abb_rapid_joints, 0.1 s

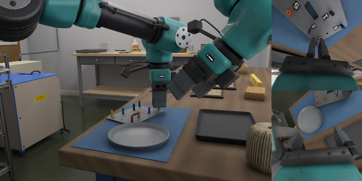R joints -4 48 71 25 68 89, 703 -133 113, -13 67 -73, 98 -1 -18, 94. L joints -19 75 39 -20 74 155, 824 18 33, 0 0 -100, 77 64 0, 12. Camera 249 -349 224, 77 60 -22, 62 -79 -2
T_ROB_R: MoveAbsJ [-4.0,48.5,71.4,24.9,68.5,88.8], vmax, fine, tool0;
T_ROB_R: g_MoveTo 94.0;
T_ROB_L: MoveAbsJ [-18.7,74.7,38.9,-19.6,74.1,154.9], vmax, fine, tool0;
T_ROB_L: g_MoveTo 12.3;

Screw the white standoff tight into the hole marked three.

T_ROB_L: MoveAbsJ [-18.7,74.7,39.0,-19.6,74.1,165.2], vmax, fine, tool0;
